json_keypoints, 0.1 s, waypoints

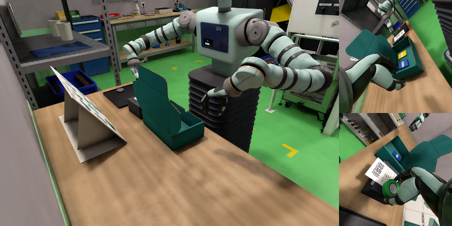R 485 -133 909, 14 -3 -99, 18 98 -1, 43, tips 13 11 105, 17 67 106, 3 66 105. L 432 327 966, 3 -8 -100, -37 93 -9, 30, tips 12 -18 104, 18 -60 105, 3 -60 105. Base. Camera 926 765 1355, -49 -70 -52, -81 59 -4
{"right": {"points": [468.6, -129.4, 1027.8, 479.3, -164.1, 909.1, 490.7, -102.2, 908.7], "thumb": [13.2, 10.9, 104.6], "index": [17.4, 66.9, 105.5], "middle": [2.9, 66.0, 105.4]}, "left": {"points": [428.6, 336.7, 1085.1, 423.0, 349.9, 963.4, 441.2, 304.0, 967.7], "thumb": [12.5, -18.1, 104.1], "index": [18.3, -60.1, 105.0], "middle": [3.2, -60.4, 105.1]}, "base": [0.0, 0.0, 0.000]}

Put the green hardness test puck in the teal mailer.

{"right": {"points": [453.6, -69.1, 1030.1, 466.9, -95.4, 911.3, 473.1, -47.2, 911.3], "thumb": [14.1, 31.9, 100.6], "index": [16.9, 53.0, 103.4], "middle": [3.3, 57.7, 103.5]}, "left": {"points": [428.3, 336.2, 1085.1, 423.1, 350.0, 963.4, 441.3, 303.7, 967.6], "thumb": [12.2, -18.1, 104.2], "index": [18.2, -60.2, 105.0]}, "base": [0.3, -0.9, 0.000]}
